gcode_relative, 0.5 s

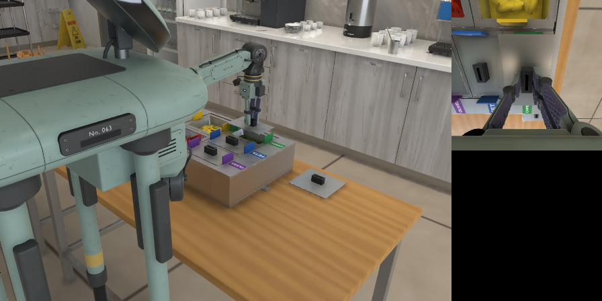R 818 212 186, 0 0 -100, 100 1 0, 19. Base. Camera -278 -676 750, 66 61 -44, 68 -73 2

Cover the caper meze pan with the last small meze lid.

G91 G1 X1.9 Y-2.8 Z-30.2 A-0.1 B-0.5 C0.0 S0.0
